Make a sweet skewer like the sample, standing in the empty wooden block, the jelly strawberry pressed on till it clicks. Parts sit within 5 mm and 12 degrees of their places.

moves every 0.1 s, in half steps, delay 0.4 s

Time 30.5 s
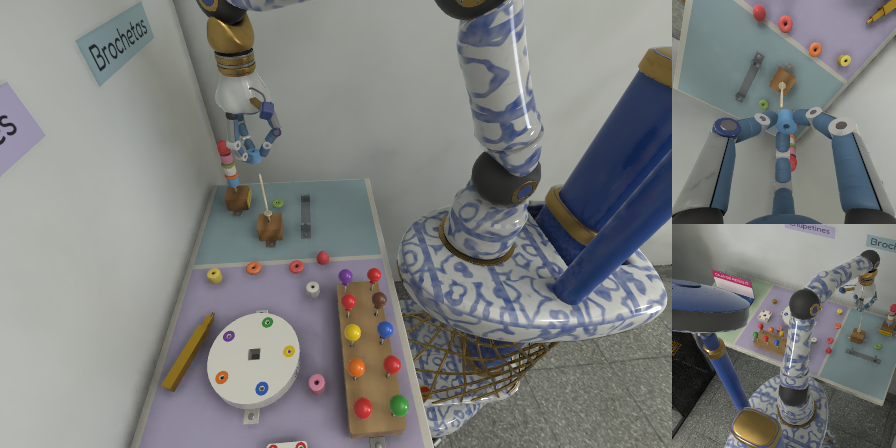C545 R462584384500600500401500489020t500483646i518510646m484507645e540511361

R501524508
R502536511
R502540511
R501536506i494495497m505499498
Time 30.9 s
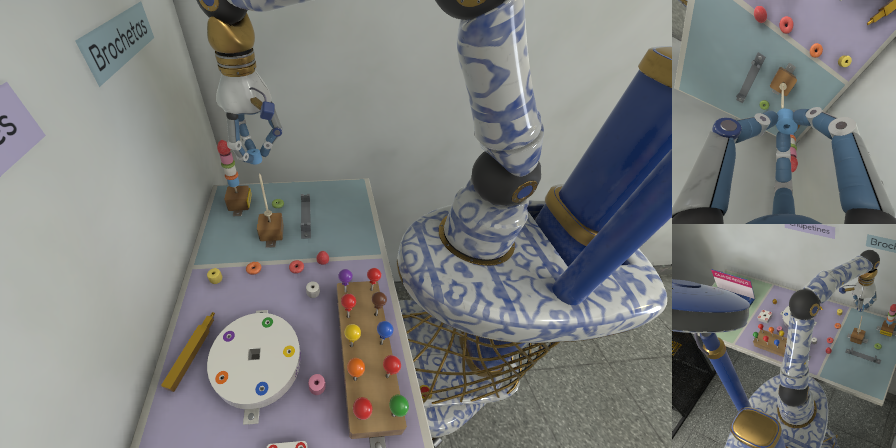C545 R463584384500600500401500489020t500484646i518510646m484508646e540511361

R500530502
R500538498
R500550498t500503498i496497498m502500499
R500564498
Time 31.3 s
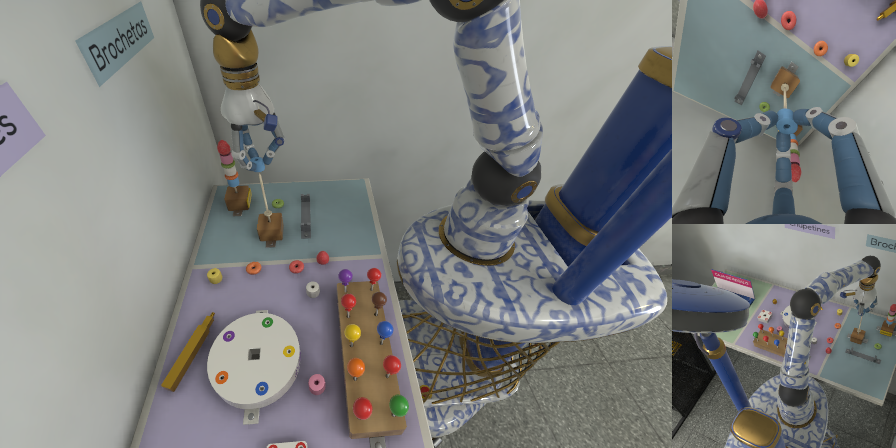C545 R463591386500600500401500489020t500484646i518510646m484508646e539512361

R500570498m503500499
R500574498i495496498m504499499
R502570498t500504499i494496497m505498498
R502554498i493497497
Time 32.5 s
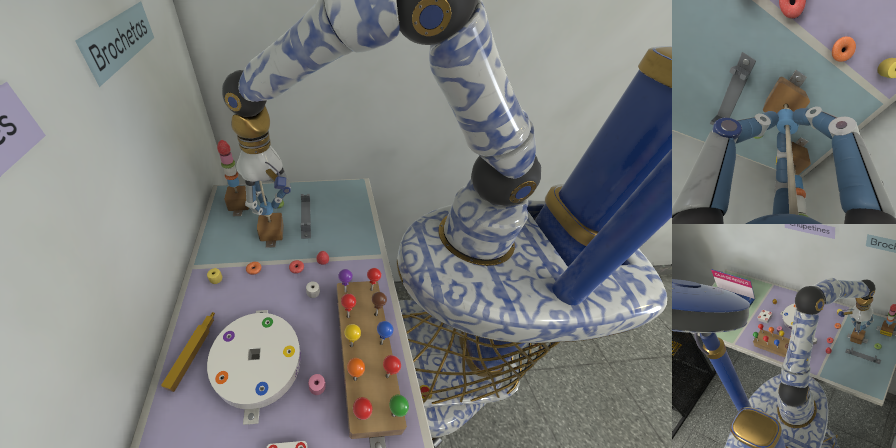C545 R463620385500600500401500489020t500484646i518510646m484509646e530517360

Rm499501500
Rt500498500i501501500m498501500
R500492500t500498500i502501500m498501500
R500480500t500497500i503502500m497502500
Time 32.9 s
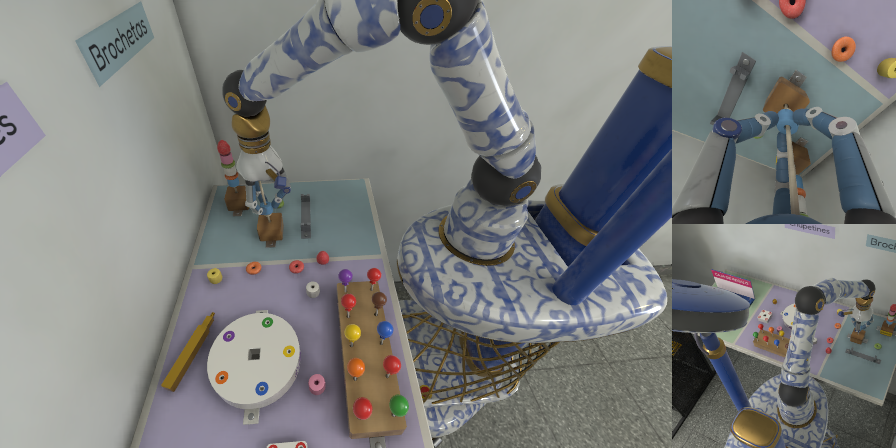C545 R463620385500600500401500489020t500484646i518510646m484509646e530517360

R502458500t500490500i507505500m493504500e515488494
R502432500t500484500i512507500m488507500
R500410500t500486500i510506500m489506500
R500398500i505503500
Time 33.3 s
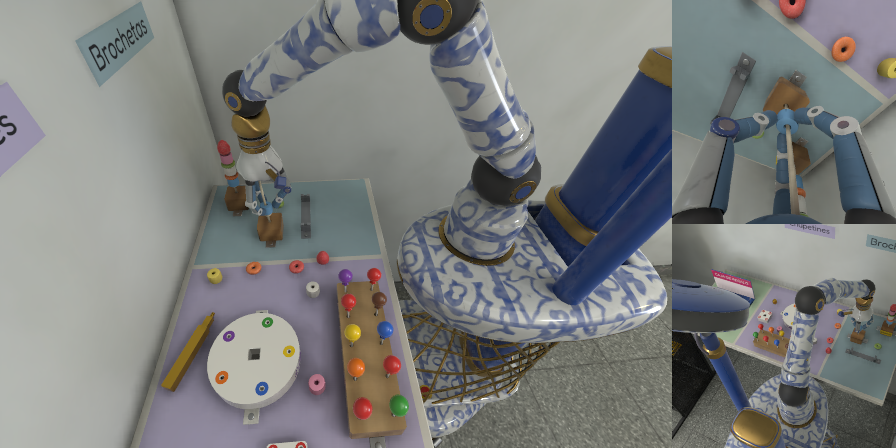C545 R463619385500600500401500489025t500482646i520511646m482510646e530517360

R498408489
R494428473
R486456447
R481482420
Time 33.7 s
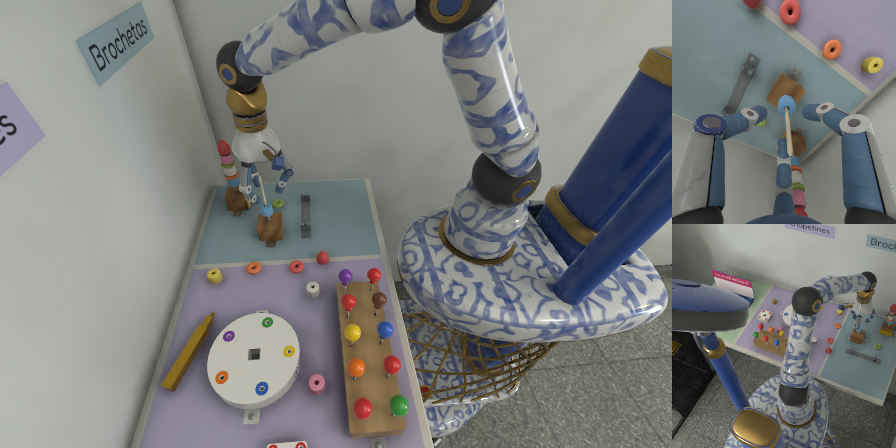C545 R463606385500600500401500489050t500467646i530517647m472516646e535514360

R477508405
R477528403
R481552420
R485576443
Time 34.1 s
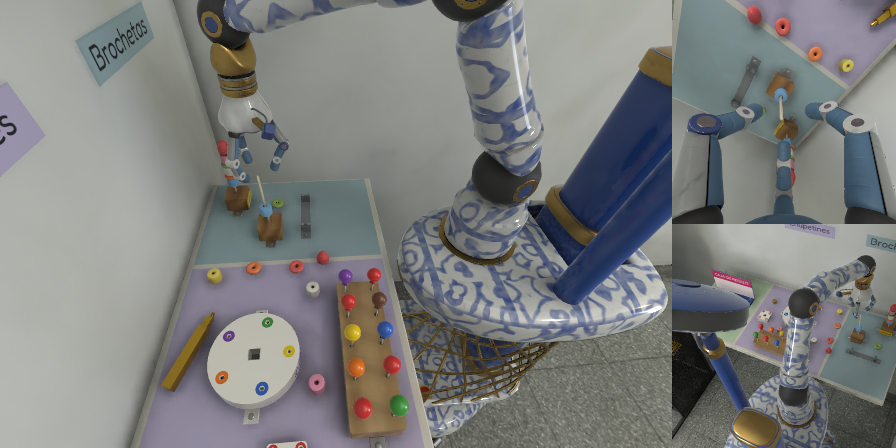C545 R462590379500600500401500489055t500465646i531518647m469518646e540511359

R491596466e472526473
R496604487e471526479
R498602498e470526485
R500594500
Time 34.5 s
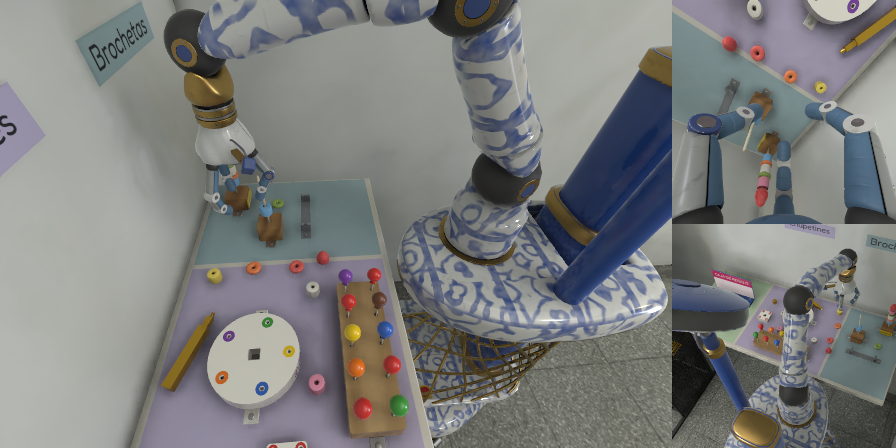C545 R458594362500600500401500489055t500465646i531518647m469518646e536514352

R500574500
R502548502
R502524502
R500510500
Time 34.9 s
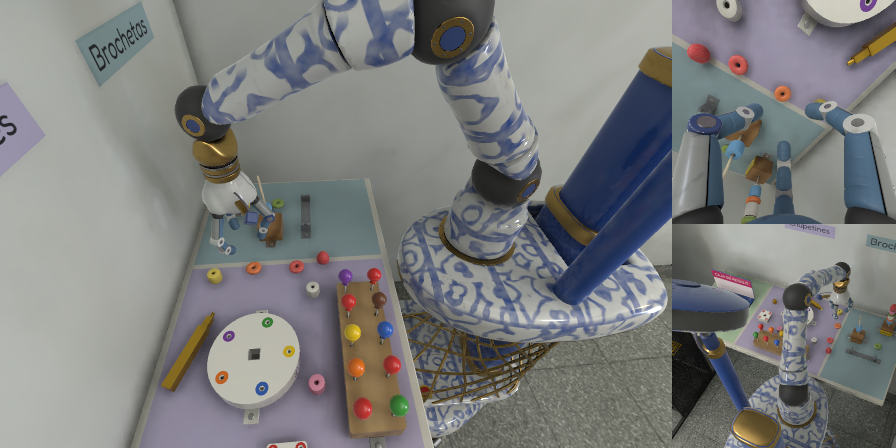C545 R456617356501600500401501489056t500465646i531518647m469518646e530520348

hold
R500498500
hold
R500504502t500504500i496498500m504498500
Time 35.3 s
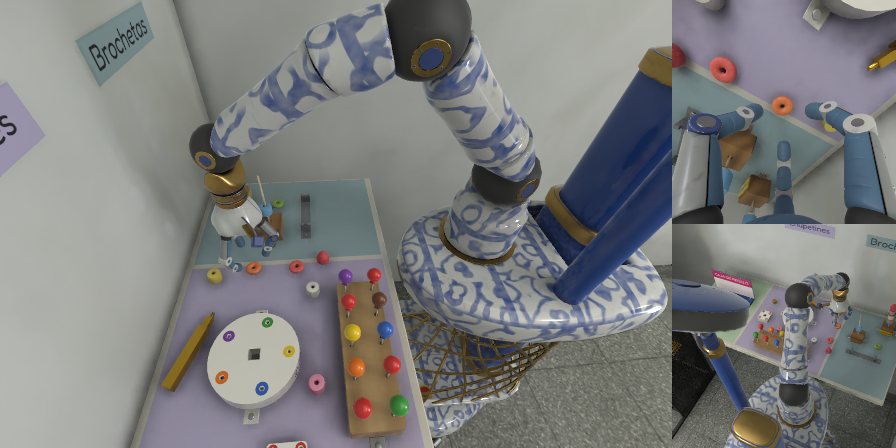C545 R456629356500600500401500489056t500465646i531518647m469518646e526523347

R500516502
R500530502t500504500i496498500m504498500
R500544502t500504500i496498500m504498500
R500546502t500504500i496498500m504498500
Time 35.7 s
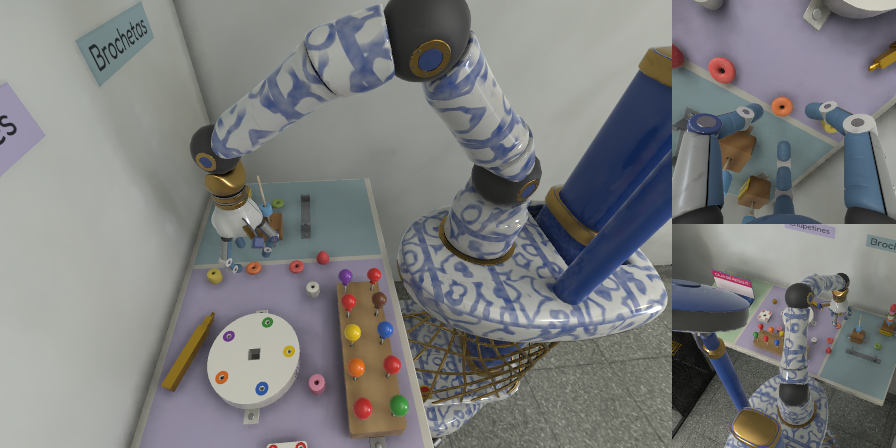C545 R456629356500600500401500489056t500465646i531518647m469518646e526524347

R502536502t500504500i496498500m504498500
R502520502t500504500i496498500m504498500
Rt500504500i496498500m504497500
Rt500504500i496497500m504497500
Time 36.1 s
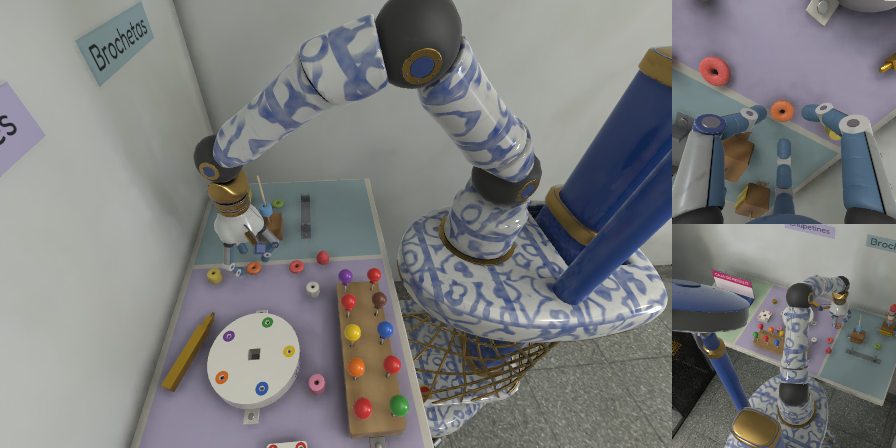C545 R456635356500600500401500489046t500470646i527515647m473516646e523526347

Rt500504500i496497500m504497500
Rt500504500i496497500m504498500
Rt500499500i501500500m504498500
Rt500502499i496497498m503498498
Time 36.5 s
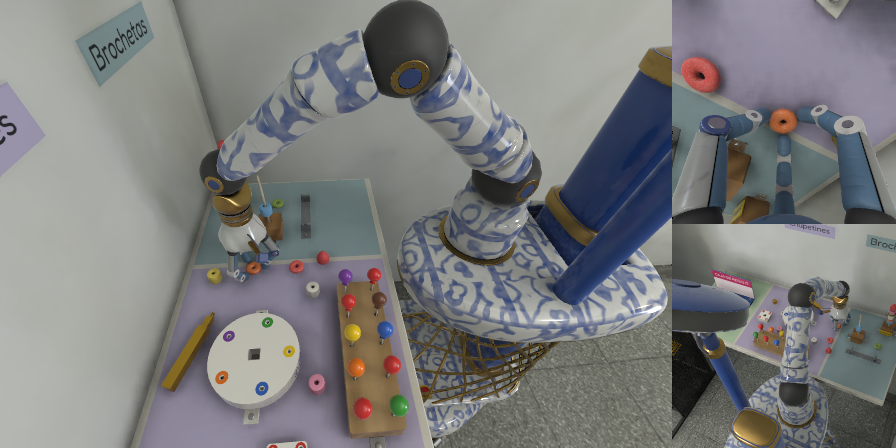C545 R456640357500600500401500489035t500475646i522513647m478513646e521528347

Rt500505498i492495496m507496497
Ri492496497m504497497
Rt500504499i495498498m503498499
R500492500
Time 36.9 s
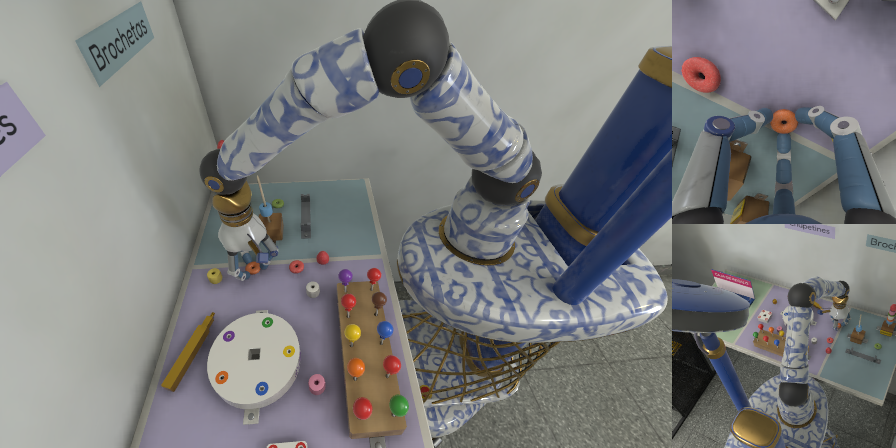C545 R456640357500600500401500489030t500476647i521512647m481511647e521528347

R500480500
R500458502i496497498m504498498
R501434504500502500500
R503414509500506500500
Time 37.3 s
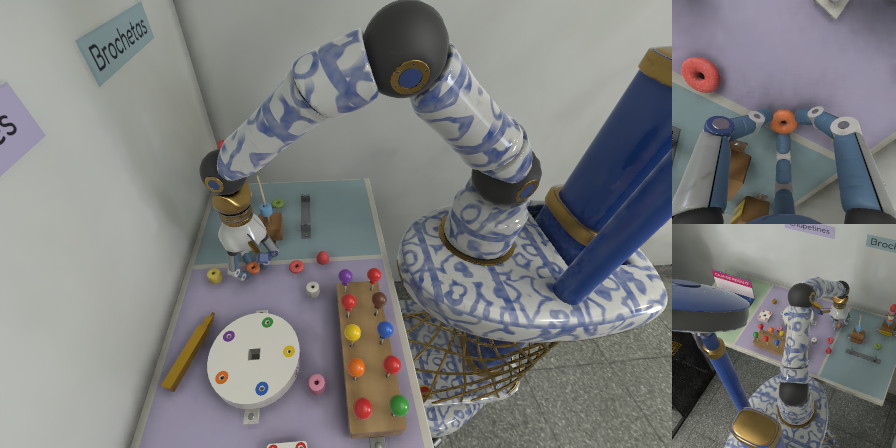C545 R456640357500600500401500489029t500477646i519512646m481510646e521528347

R504400513500508500500t500504498i495496498m505498498
R505394519500512500500t500505498
R506396525500516498500i494495498m506497498e535472510
R507398530500518498500e531478511
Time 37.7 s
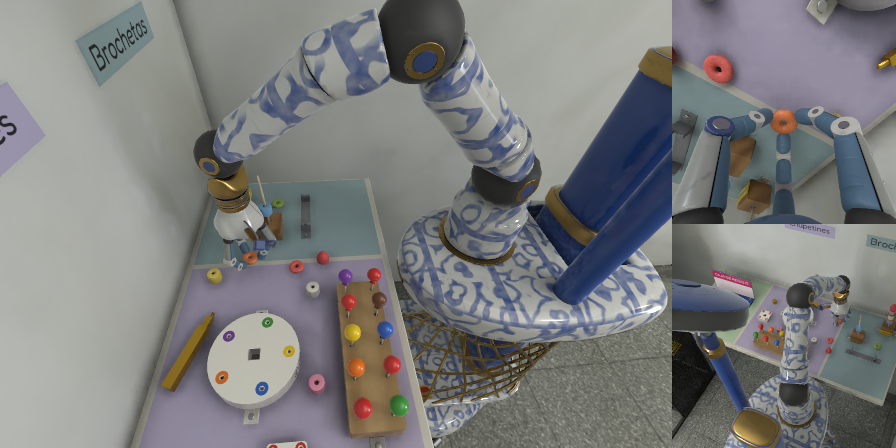C545 R456629357500600500401500490029t500477646i520512646m481510646e525524347

R507400532500518498500e528480515
R511406544500520500500i493496497e523482520
R512416561500522500500
R514436573500520500500
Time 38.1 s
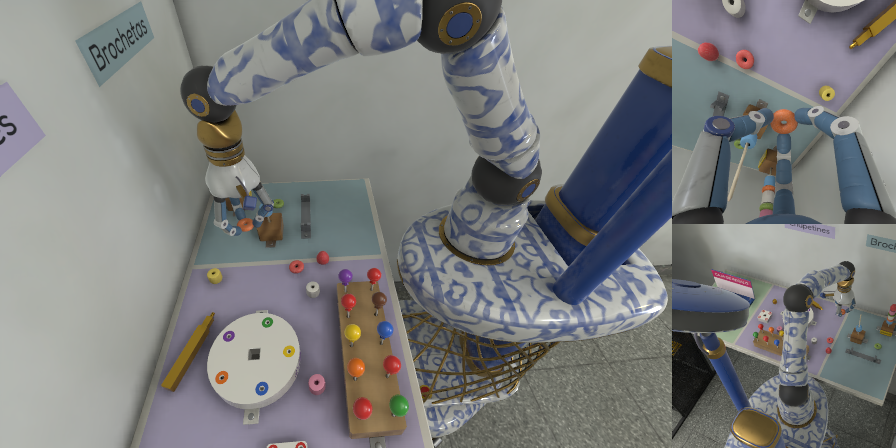C545 R457607361500600500400500499028t500478646i520511647m482510646e533517350

R516462578500518498500
R515482567500514498500
R511494546500510500500
R506498525
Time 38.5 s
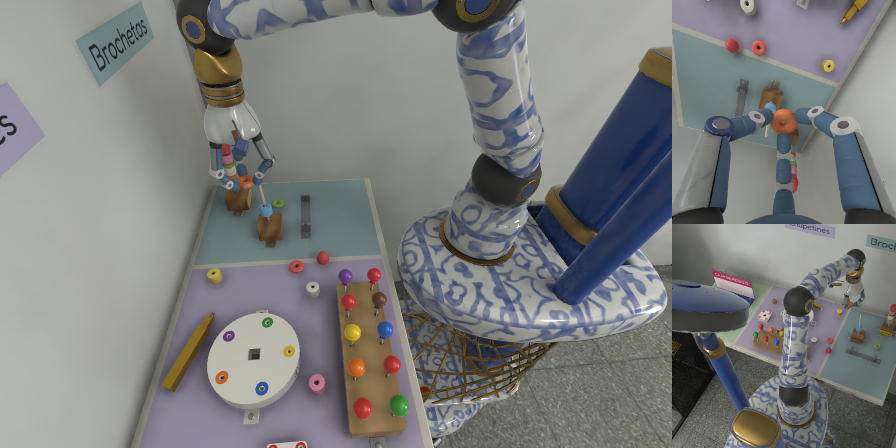C545 R460588372499600500401499514028t500478646i520511647m482510646e539513354

R502500511
hold
hold
R500502500
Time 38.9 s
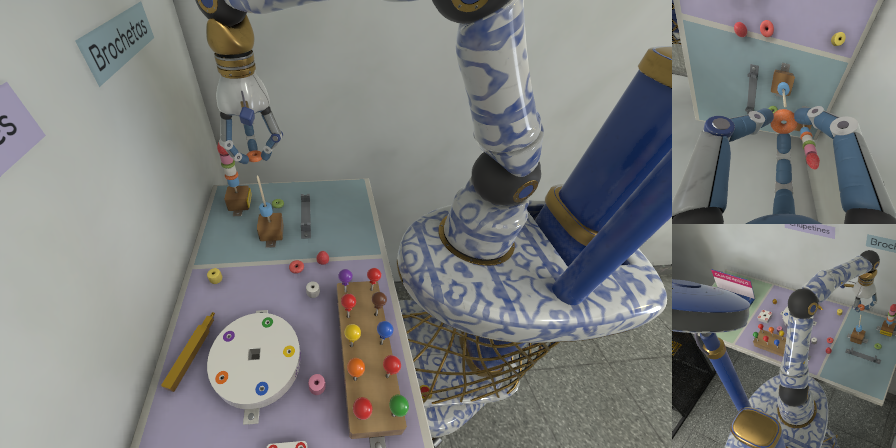C545 R462585384499600500403500523028t500478646i520511647m482510646e540511359

R498510500
R496522497
R494538497
R494548497
R494542497
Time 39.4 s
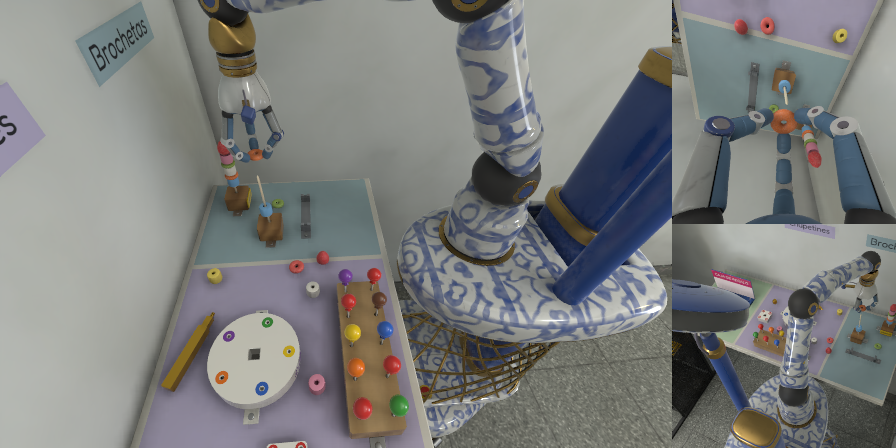C545 R462585385500600500403500523028t500478646i520511647m482510646e540511359

R496530497
R500528500
R502534500
R504546501t500505498m505496497
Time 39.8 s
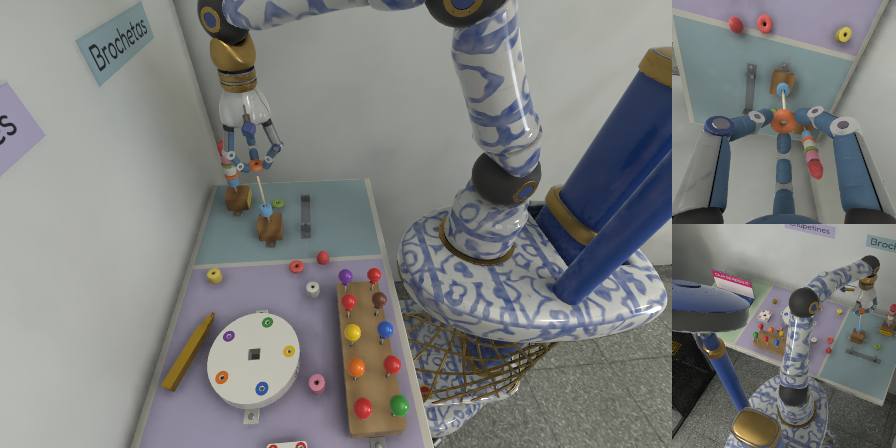C545 R462592384500600500403500523028t500478646i520511647m482510646e537513359

R504560503
R504566503
R504564503
R504548501
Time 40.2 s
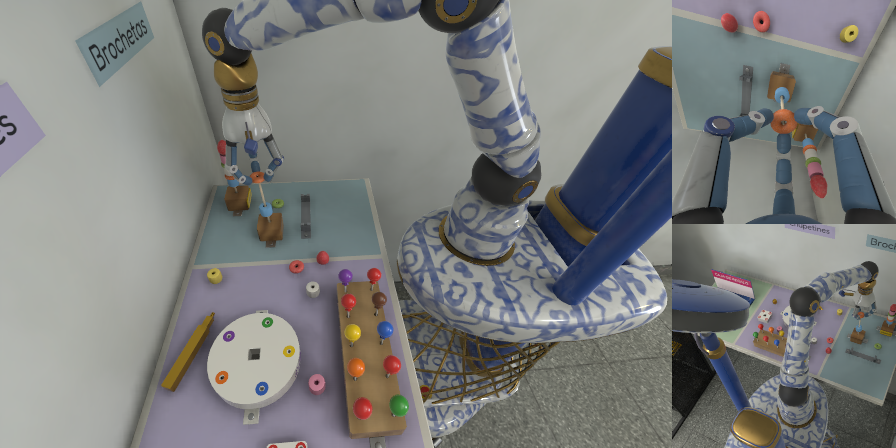C545 R461599384500600500403500523028t500478646i520511647m482510646e536514358

R504532501
R502514500500500500500
hold
R500500500
